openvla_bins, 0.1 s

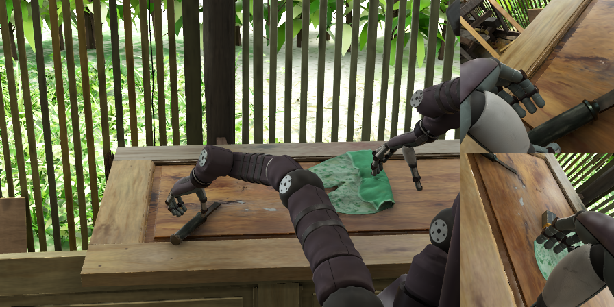R 457 69 1619, 0 91 42, -71 -29 64, 114, tips 15 -24 137, 21 109 141, 4 109 141, -13 110 136, -28 111 118. L -112 174 1769, 8 83 55, 88 20 -43, 50, tips 15 -10 139, 21 -75 140, 4 -75 140, -12 -75 136, -27 -78 121. Camera 1769, 0 -91 -42

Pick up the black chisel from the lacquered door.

128 128 128 128 128 128 255 128 128 128 128 128 128 128 128 128 128 128 128 128 128 128 126 129 128 126 127 129 110 128 127 128 128 128 128 128 128 128 128 129 128 128 129 128
